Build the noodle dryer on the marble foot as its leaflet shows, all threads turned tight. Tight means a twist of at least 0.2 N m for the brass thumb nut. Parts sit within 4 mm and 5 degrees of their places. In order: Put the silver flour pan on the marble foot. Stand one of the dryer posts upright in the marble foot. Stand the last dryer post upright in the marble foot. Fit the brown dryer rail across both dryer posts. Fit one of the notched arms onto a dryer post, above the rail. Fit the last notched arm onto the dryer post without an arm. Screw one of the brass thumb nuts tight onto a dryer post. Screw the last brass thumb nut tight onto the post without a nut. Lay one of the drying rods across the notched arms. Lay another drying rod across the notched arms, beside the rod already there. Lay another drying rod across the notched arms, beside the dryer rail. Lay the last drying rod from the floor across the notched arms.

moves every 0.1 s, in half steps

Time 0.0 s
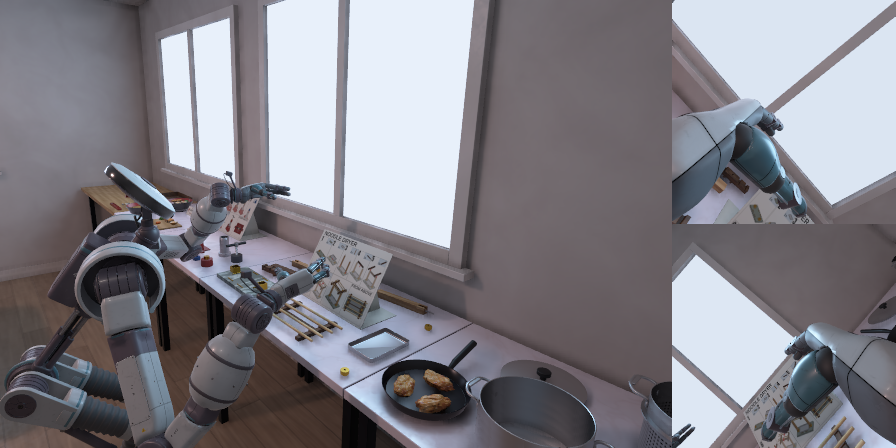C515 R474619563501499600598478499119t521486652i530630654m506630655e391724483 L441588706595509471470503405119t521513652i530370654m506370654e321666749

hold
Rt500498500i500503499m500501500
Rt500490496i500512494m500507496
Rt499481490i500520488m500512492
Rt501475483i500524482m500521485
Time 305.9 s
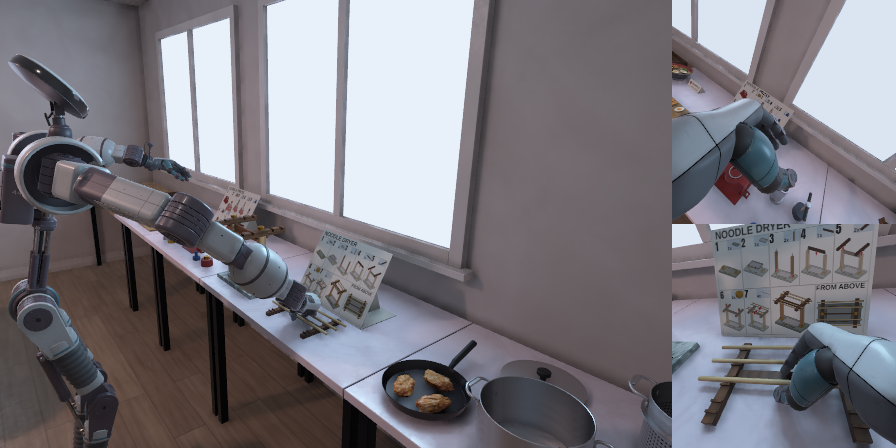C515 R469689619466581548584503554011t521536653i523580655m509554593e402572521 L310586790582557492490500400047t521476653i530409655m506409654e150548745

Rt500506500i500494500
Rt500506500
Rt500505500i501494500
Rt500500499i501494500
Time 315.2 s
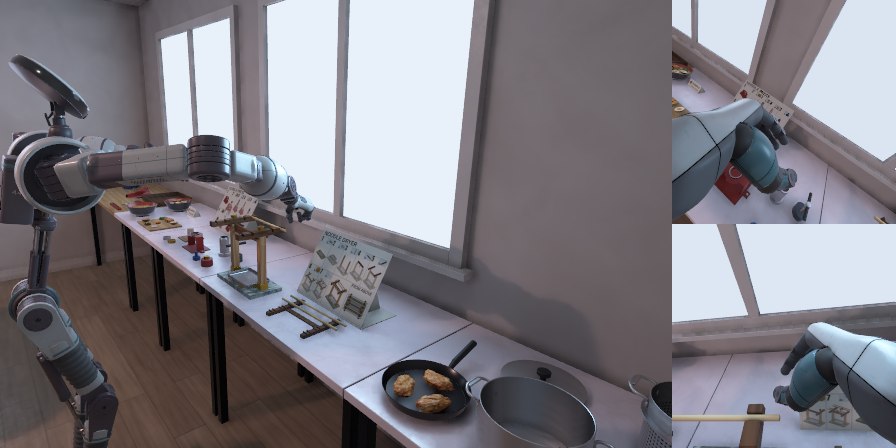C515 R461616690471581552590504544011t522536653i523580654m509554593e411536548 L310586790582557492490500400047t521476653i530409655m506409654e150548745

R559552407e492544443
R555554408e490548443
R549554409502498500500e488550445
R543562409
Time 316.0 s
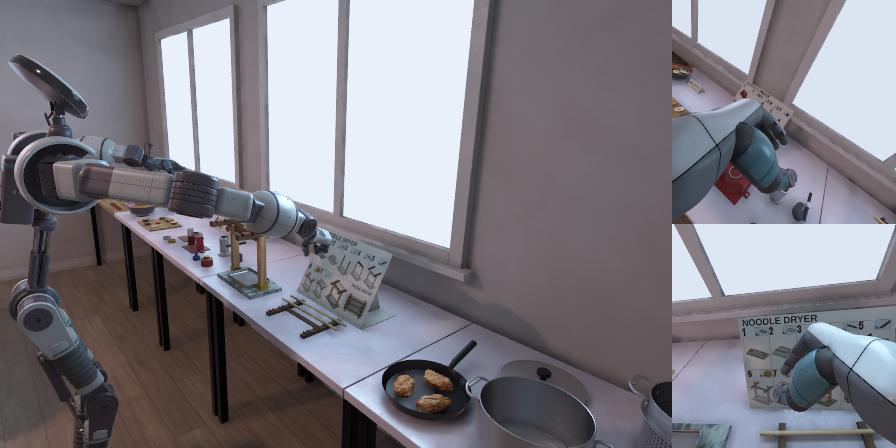C515 R479640652470580551589504546011t522536653i523580654m509554593e406558527 L310586790582557492490500401047t521476653i530409655m506409654e150548745

R519578414500496498500e482546466
R512582416500496498500e483546470
R506586423500494500500e483548476
R501592428500494500500
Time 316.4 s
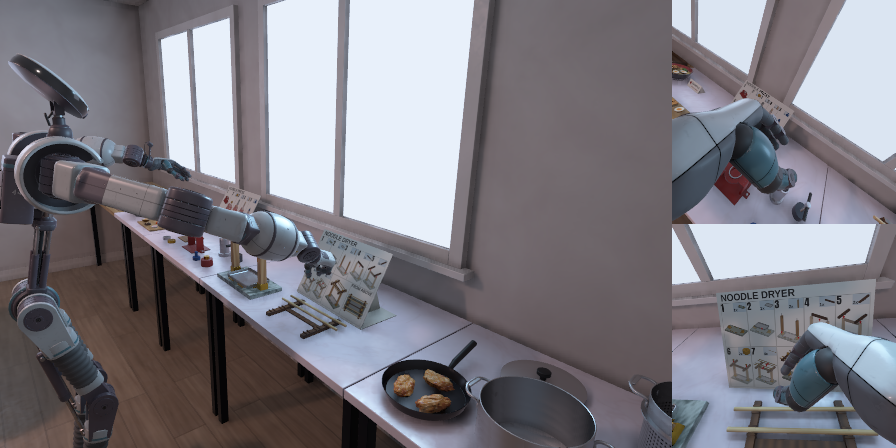C515 R482657635468581550587504549011t522536653i523580654m509554593e402568520 L310586790582557492490500400047t521476653i530409655m506409654e150548745

R494592438500494498500
R491584451500494498500
R490566465500494500500
R492546479500496500500
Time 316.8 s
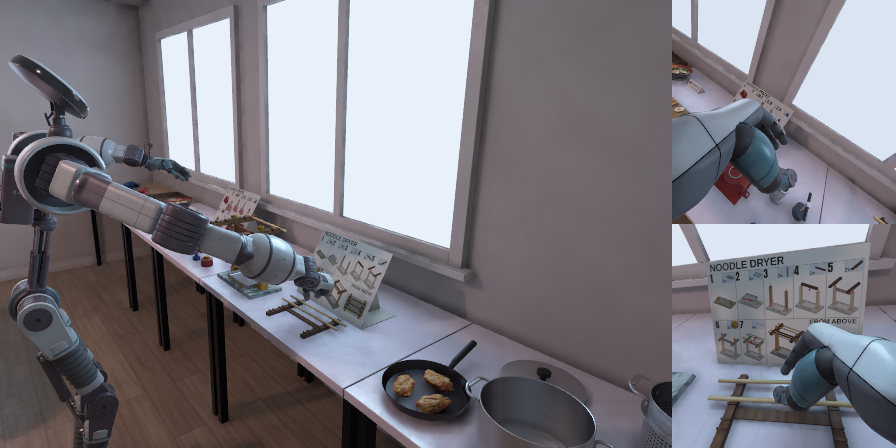C515 R480674624466581549585504553011t522536653i523580654m509554593e400578518 L310586790582557492490500400047t521476653i530409655m506409654e150548745

R495524490
R498510496
hold
hold
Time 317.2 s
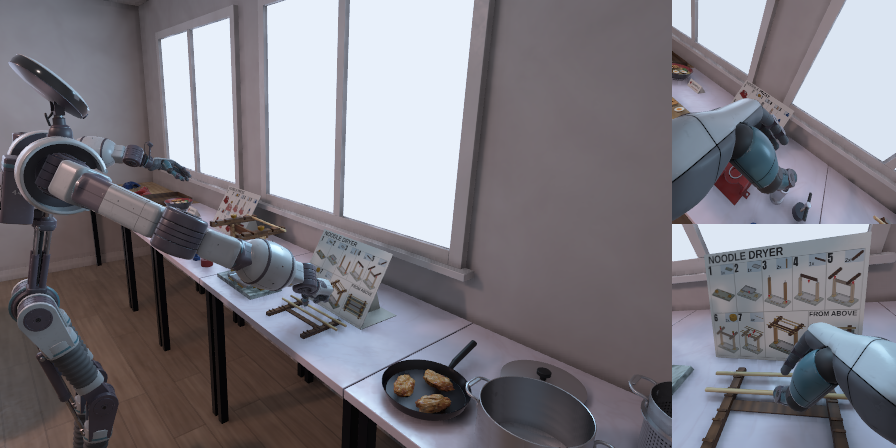C515 R479677623466581548584503553011t522536653i523580654m509554593e399580518 L310586790582557492490500400047t521476653i530409655m506409654e150548745

hold
hold
R496510504500498500500
R493522507
R489538511498498500500
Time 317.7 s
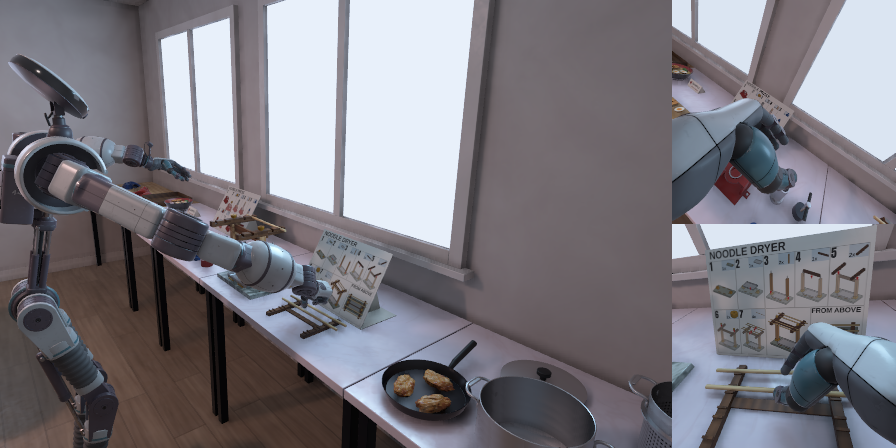C515 R478680624466581548584503554011t522536653i523580654m509554593e399581519 L310586790582557492490500400047t521476653i530409655m506409654e150548745

R491544515
R493544515e498538516
R495540509e493540513
R498526502500500500500e495528507
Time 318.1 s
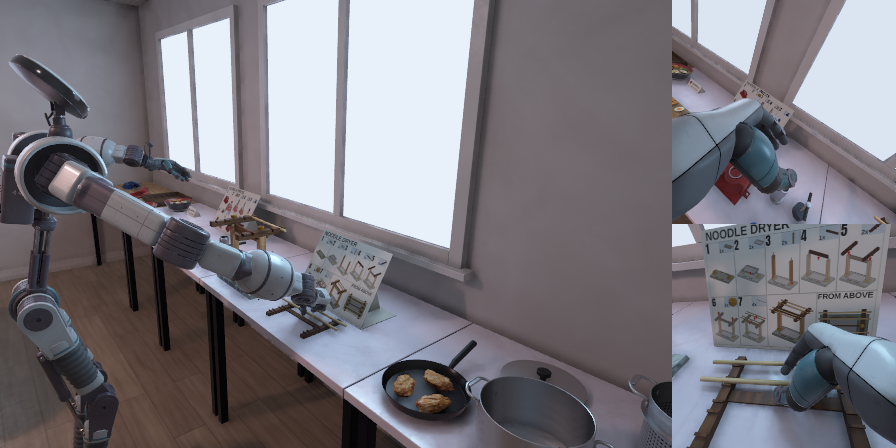C515 R477688626465581547584504555011t522536653i523580654m509554593e399588522 L310586790582557492490500401047t521476653i530409655m506409654e150548745

R500514502
R498512500
hold
hold
hold
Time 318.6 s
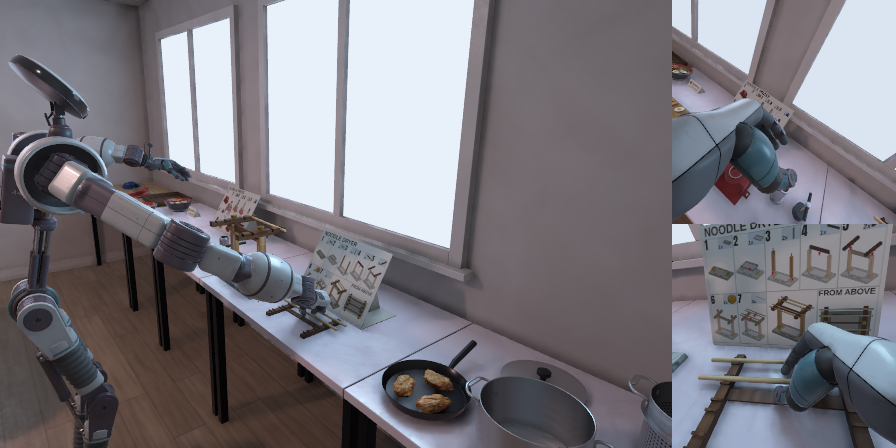C515 R477690626465581547584504555011t522536653i523580654m509554593e398590523 L310586790582557492490500400047t521476653i530409655m506409654e150548745

Rt499500501
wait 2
Rt498500500
Rt499503500
Rt499506500i500497501
hold
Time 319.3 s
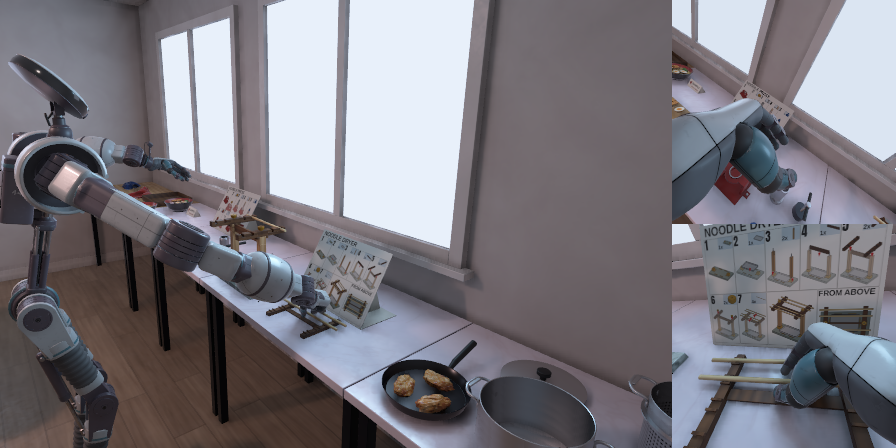C515 R477690626465581547584504555008t522539654i523579655m509554593e398590523 L310586790582557492490500400047t521476653i530409655m506409654e150548745

Rt499507499i500495500
Rt499507499i501493499
Rt499507499i501493499
Rt499501500i501495500
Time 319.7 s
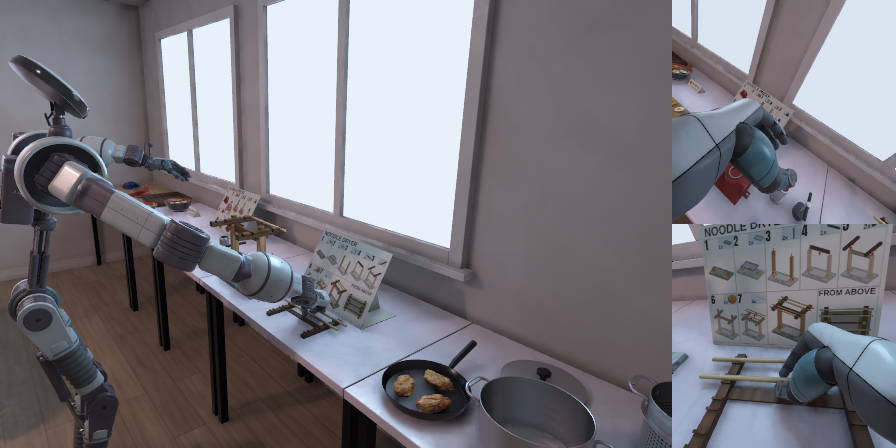C515 R477690626465581547584504555000t523544654i524572655m509554593e398590523 L310586790582557492490500400047t521476653i530409655m506409654e150548745

Ri500498501
Rt499506498i501495498m500500499
Rt500514495i502489495m500499496
Rt501519493i503485493
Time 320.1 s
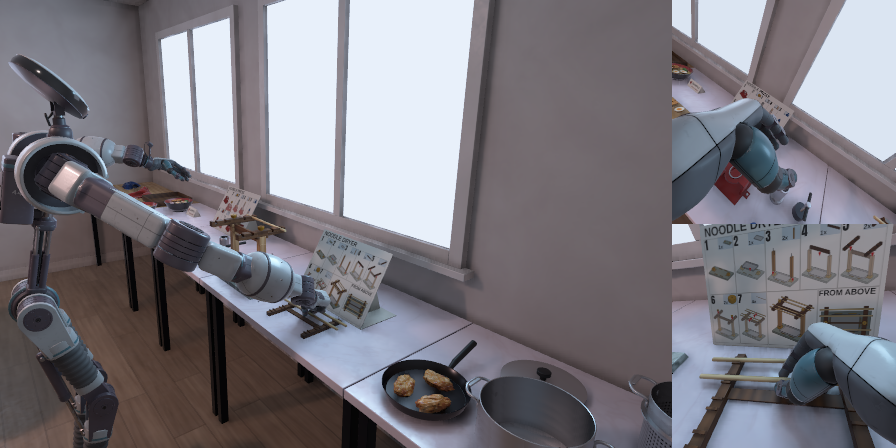C515 R477690626465581547584504555000t523546653i525571654m509554591e398590523 L310586790582557492490500400047t521476653i530409655m506409654e150548745

R502496500m500500496
R502490500m500500496
R502474500t500510497i501490497m500500496
R500458502t500505499i500494499m500500496
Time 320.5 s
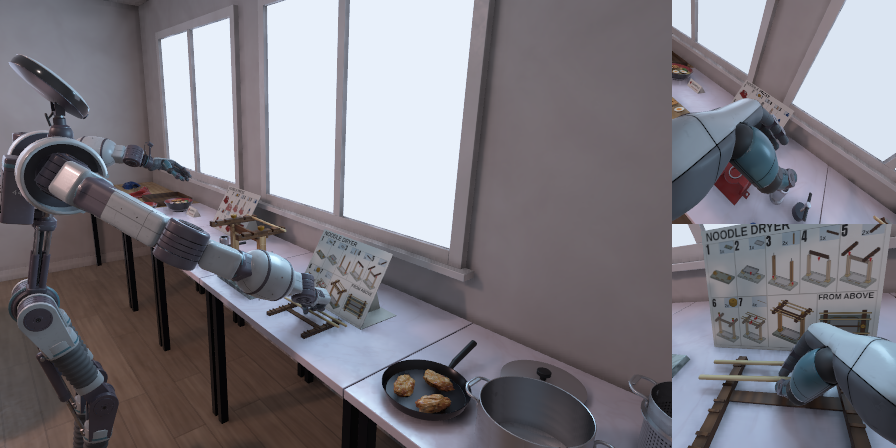C515 R477686626465581547584504555000t522547653i525572654m509554586e398589522 L310586790582557492490500400047t521476653i530409655m506409654e150548745

R500436502500500502500i500494498m500500496
R501418506i501493498m500500496
R505402508502498504500t501507498m500500496e504446481
R503392514503498506500t501510497i501491497
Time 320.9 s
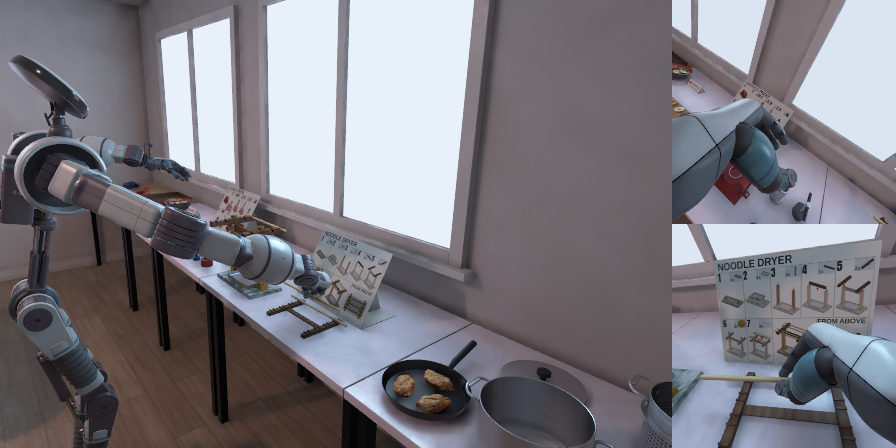C515 R478669628464580548583505555000t522546653i524571655m509554581e399580518 L310586790582557492490500400047t521476653i530409655m506409654e150548745

R502388518503498508500t502511496i502489496m500501498
R499388526t501509497i501491497m500501498
R493390533501498506500t502511497i502489497m500502498
R488390541503498506500t501509497i501492497e506458499
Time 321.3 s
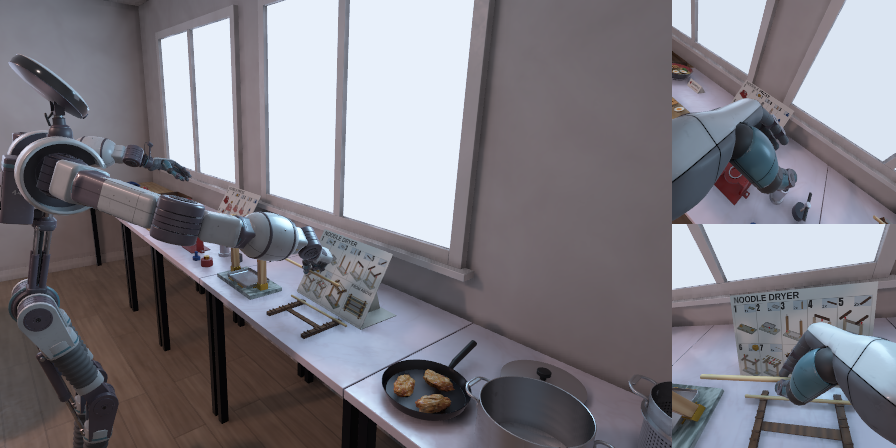C515 R477646633460578548583508556000t522546653i524571655m509556579e399571515 L310586790582557492490500400047t521476653i530409655m506409654e150548745

R481396548t502511497i502490497
R475400555502500504500t502512496i502488495
R468408560500500504500t502510497i502489497
R465412566500500504500t502512496i502488496
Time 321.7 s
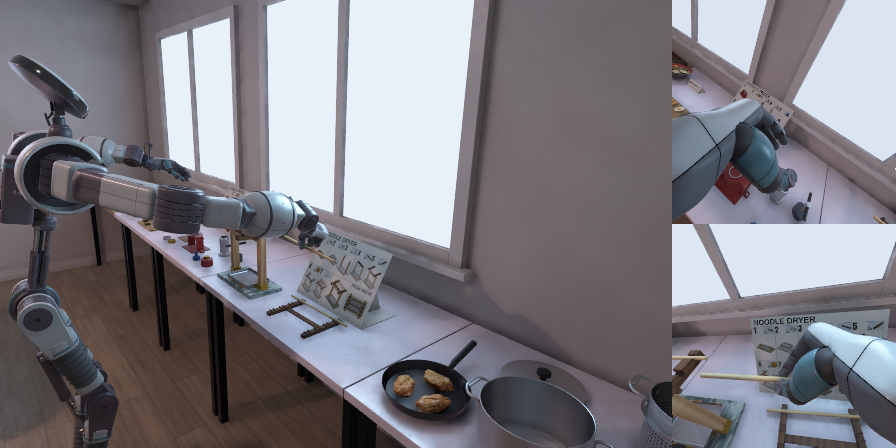C515 R471626645459577549583509556000t523546653i525571655m509556578e400563515 L310586790582557492490500400047t521476653i530409655m506409654e150548745

R457418573t501514495i502486495e512470519
R451426575t502516495i503484494e512470521
R446432580500500502500e513472525
R442440582e515476531
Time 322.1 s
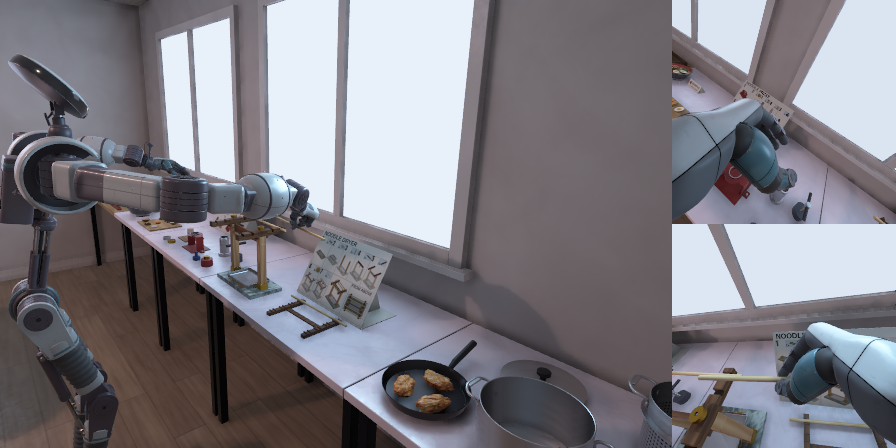C515 R461611661458576549583510555000t522547653i526571655m509556578e403558520 L310586790582557492490500400047t521476653i530409655m506409654e150548745

R436448585t502513496i501487495e515476533
R432458585t502514495i501485494e516478537
R431464588502502500500t502515495e516480541
R429472588500502498500t502514495i502486495e519480546
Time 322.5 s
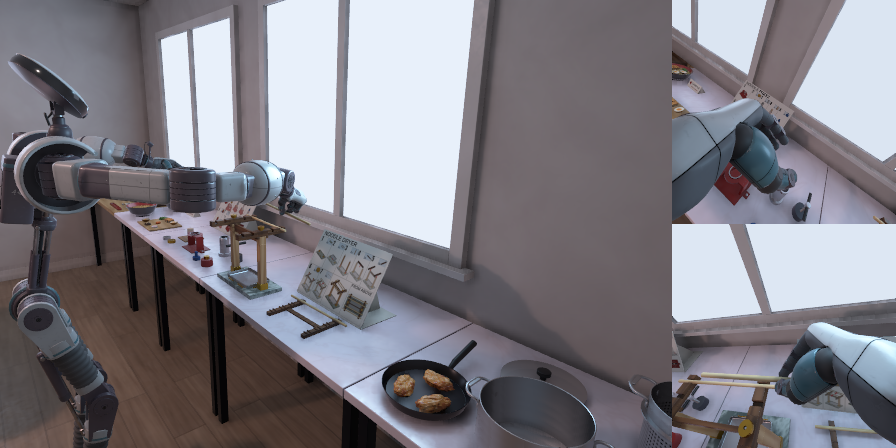C515 R448603678458576550583510554000t522546653i524571654m509556578e406553527 L310586790582557492490500400047t521476653i530409655m506409654e150548745

R422486586t502512496i502488496e519484552
R420490587500502496500t502510497i502490497e518486554
R420498585500502496500t502512496i502488496e516486559
R418514583498502496500t502506498i501493498e519494564
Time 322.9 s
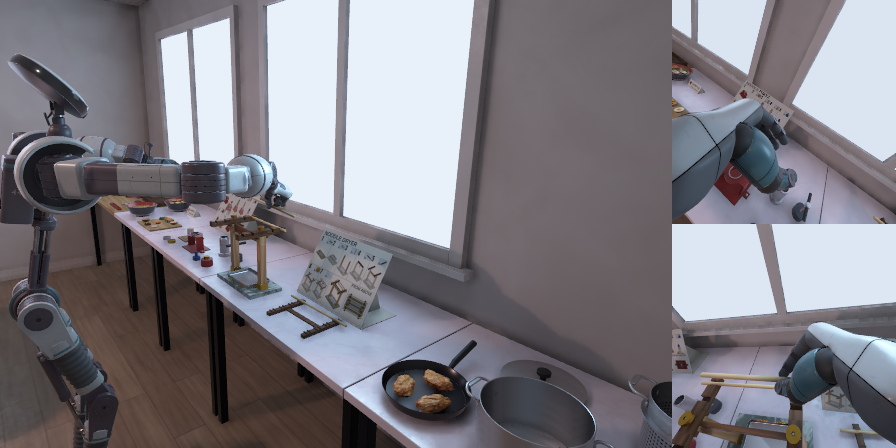C515 R432602695461577550584508553000t523546653i525571655m509556578e410550538 L310586790582557492490500400047t521476653i530409655m506409654e150548745

R419530577497502494500e517504567
R425540570499504492500t501506498i501494498e515512565
R436546559499504492500
R446560544497502494500
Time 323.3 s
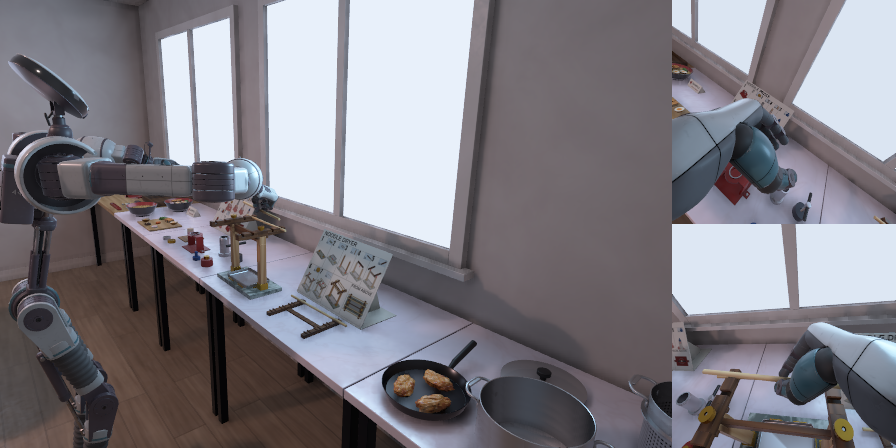C515 R417610709466580549586505552000t523546653i524571655m509556578e413551552 L310586790582557492490500400047t521476653i530409655m506409654e150548745

R465554528498502496500
R480540516
R490528505
R496516500
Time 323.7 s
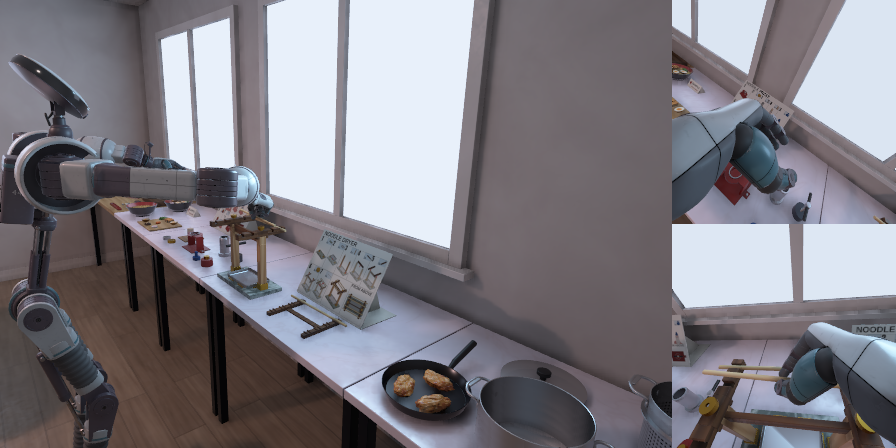C515 R414618712467581549586504551000t523546653i524571655m509556578e414557557 L310586790582557492490500400047t521476653i530409655m506409654e150548745

R500508500
hold
hold
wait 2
R500502500500498498500
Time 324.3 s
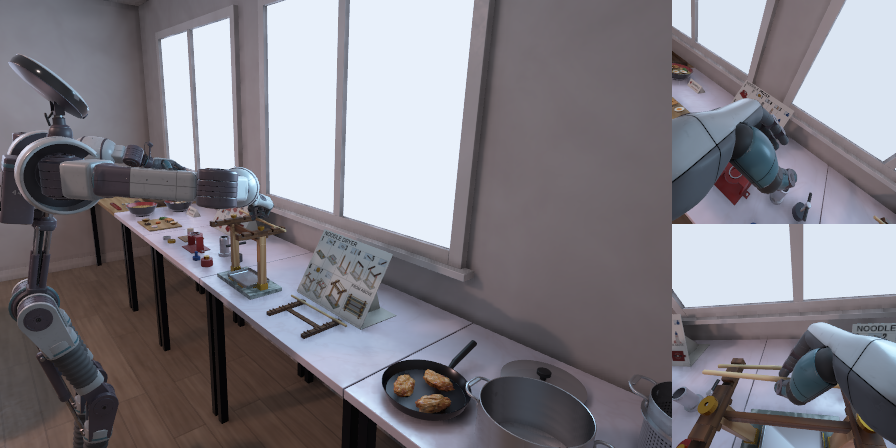C515 R414619712467581549586504551000t523546653i524571655m509556578e414557557 L310586790582557492490500400047t521476653i530409655m506409654e150548745

R500506500500494498500
R500512502500492500500e500494502
R500514502500492500500
R502516500
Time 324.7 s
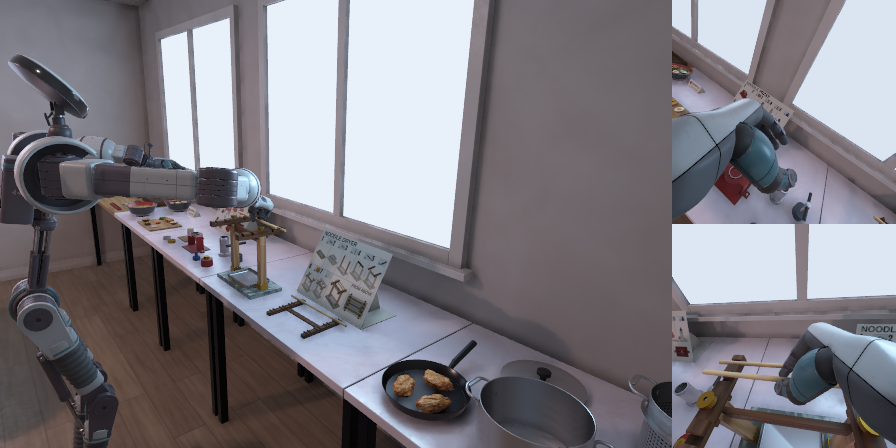C515 R413620712466581548584504554000t523546653i524572655m509556578e414557558 L310586790582557492490500400047t521476653i530409655m506409654e150548745

R500518500
R500518500
R500514500
R500512500
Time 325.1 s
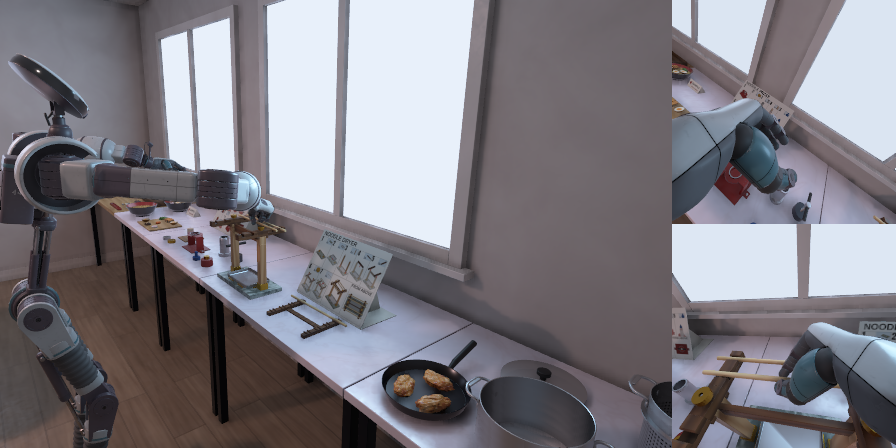C515 R414624712465581547583503555000t523546653i524572655m509556578e414558558 L310586790582557492490500400047t521476653i530409655m506409654e150548745

R500508500
R500504500
R500502500
hold
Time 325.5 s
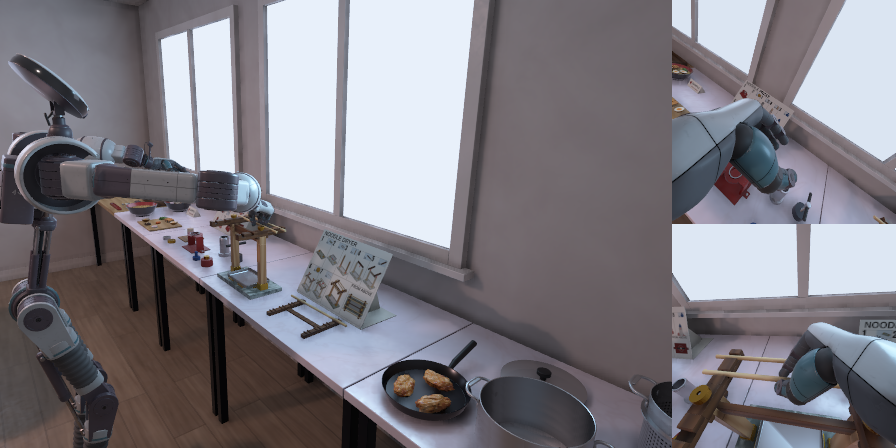C515 R414625712465581547583503555000t523546653i524571655m509556578e414559558 L310586790582557492490500400047t521476653i530409655m506409654e150548745

hold
hold
Rt500503499i500497499
R500498500t500501500i500499500
R500496500t500499500i500501500
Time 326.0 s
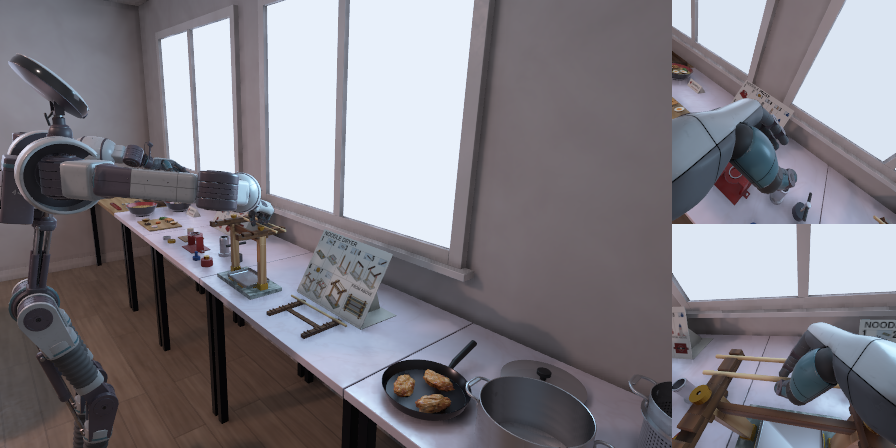C515 R414625712465581547583503555000t523545653i524572655m509556578e414559558 L310586790582557492490500400047t521476653i530409655m506409654e150548745

hold
R500498500t500499500i500501500
R500496500t500499500i500501500
R500480498t500494500i499505500m500500501
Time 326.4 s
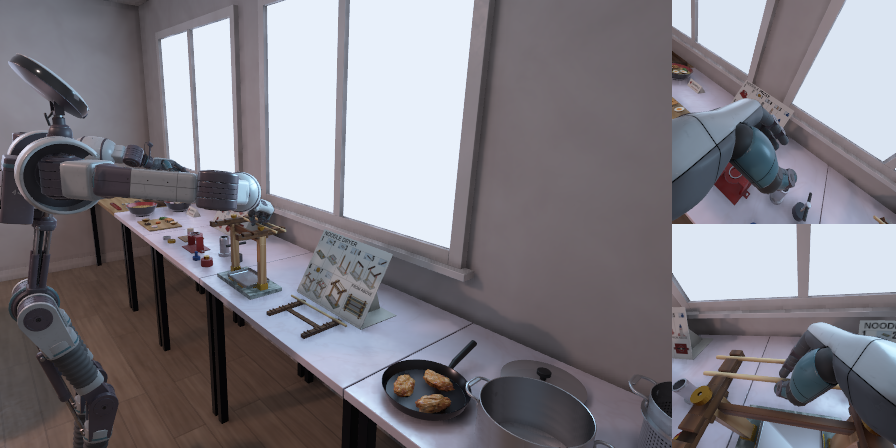C515 R414624712465581547583503555001t523544653i524574655m509556578e414559558 L310586790582557492490500400047t521476653i530409655m506409654e150548745

R504462496t499493500i499506500m500500502
R511442487m500498509e498464484
R520430478498500500500m500499506e497456474
R536428460m500499509e494458458
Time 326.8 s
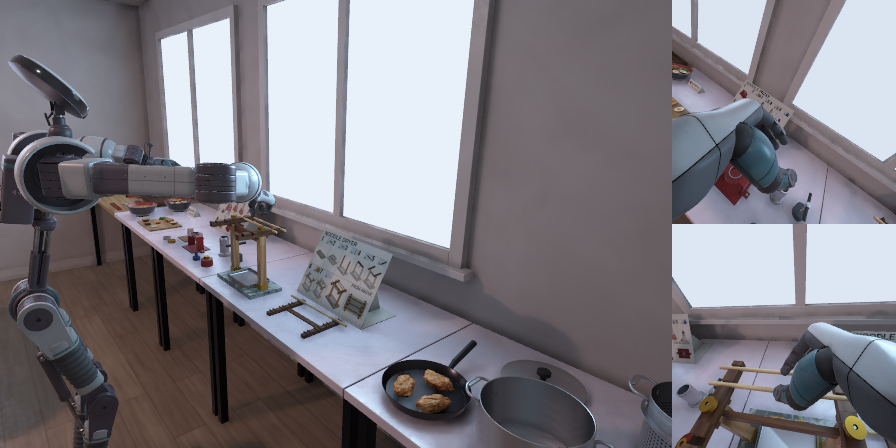C515 R416612709466581547583504555009t522537653i523579655m509554585e414553555 L310586790582557492490500401047t521476653i530409655m506409654e150548745

R551440445498500500500m499500506e490468445
R565458429m499500506e487478433
R572478420498502500500e483490429
R576500414m500500502e481502430
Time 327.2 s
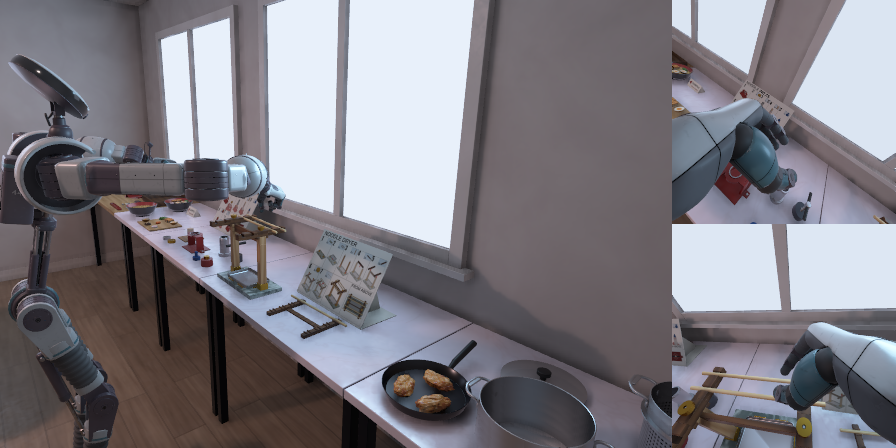C515 R428605697466582546584504554010t522537653i523580655m508554592e411548542 L310586790582557492490500401047t521476653i530409655m506409654e150548745

R576510416e481506434
R576530416e482514440
R576536418e482518446
R576536420500500498500e481516450
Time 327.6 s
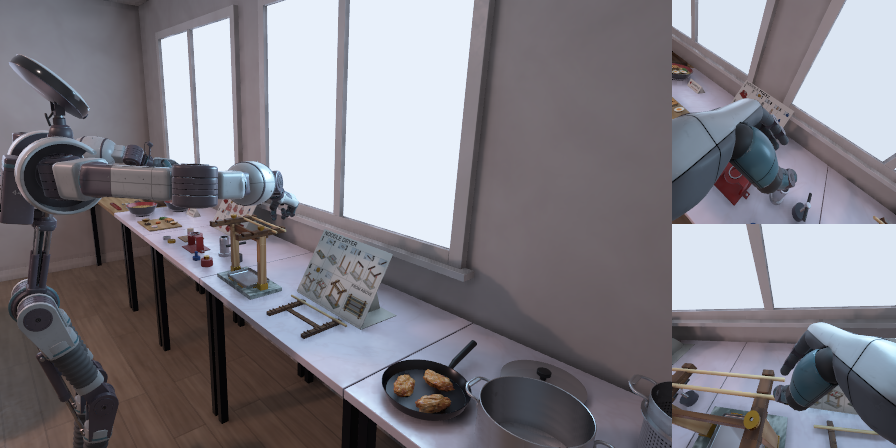C515 R445610678466582546584504554009t522537653i523580655m508554592e407551529 L310586790582557492490500400047t521476653i530409655m506409654e150548745

R572548418e484520457
R570554420e484522463
R570558422500502500500e487524469
R569562427e487524475
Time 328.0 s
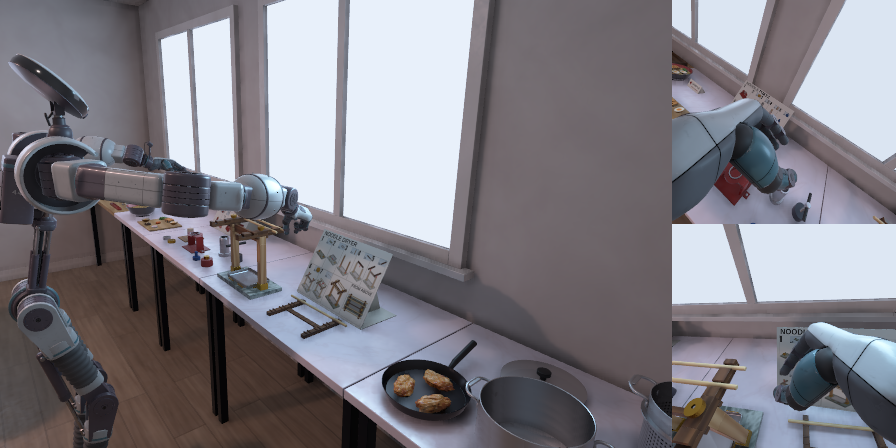C515 R459621661466582546584504554009t522537653i523580655m508554592e404555521 L310586790582557492490500400047t521476653i530409655m506409654e150548745

R565572429e490528481
R563570431e493528487
R561578431e495532492
R560580436e496536496
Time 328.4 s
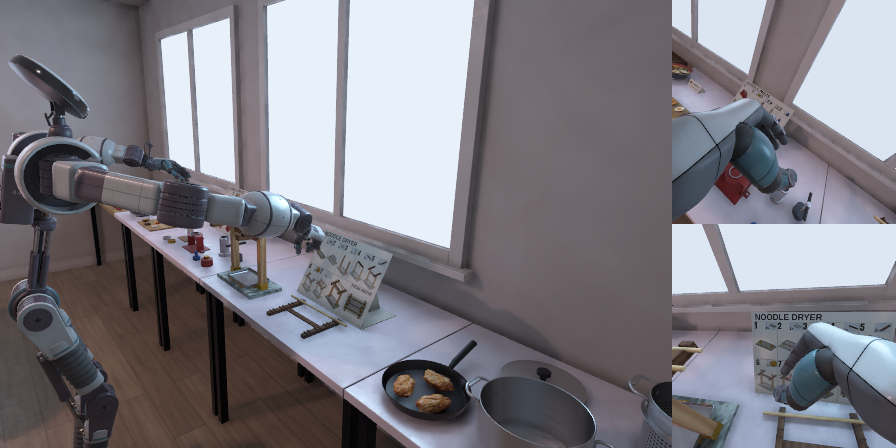C515 R472636647466582546584505554009t522537653i523580655m508554592e402561519 L310586790582557492490500400047t521476653i530409655m506409654e150548745

R556582440e498540504
R551590445502500500500e499544508
R547596447
R542602456
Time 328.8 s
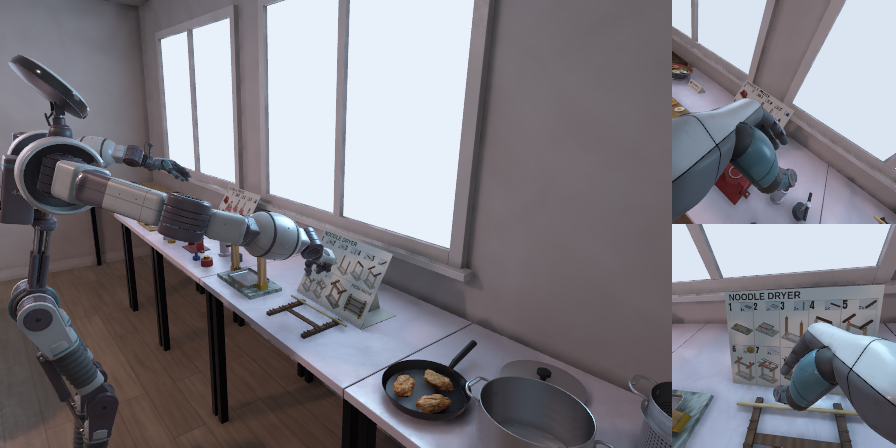C515 R482655636465581547584504554009t522537653i523580655m508554592e402570520 L310586790582557492490500400047t521476653i530409655m506409654e150548745

R535602464502502498500
R526596475
R518586484502502500500e501550528
R509562493e501536526
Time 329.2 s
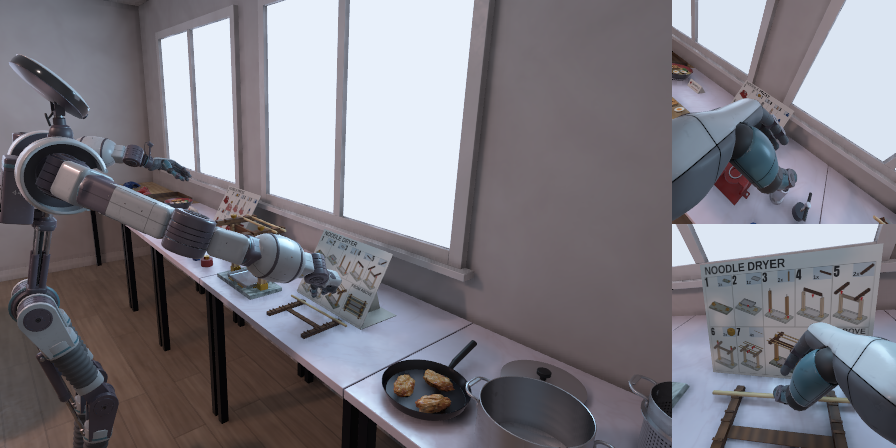C515 R487674631465581548584504554009t522537653i523580655m508554592e402582526 L310586790582557492490500400047t521476653i530409655m506409654e150548745

R504542498e500524516
R502516500
hold
hold
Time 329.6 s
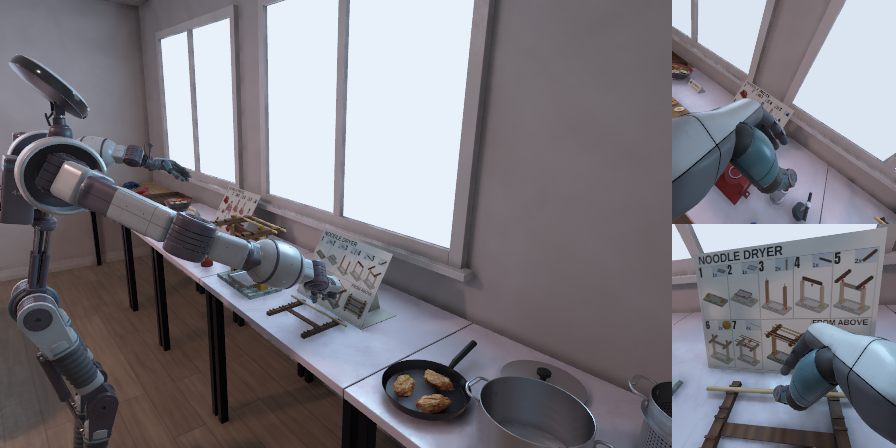C515 R487677631466581548584503554009t522537653i523580655m508554592e402586528 L310586790582557492490500400047t521476653i530409655m506409654e150548745

R502498500
hold
hold
hold
hold
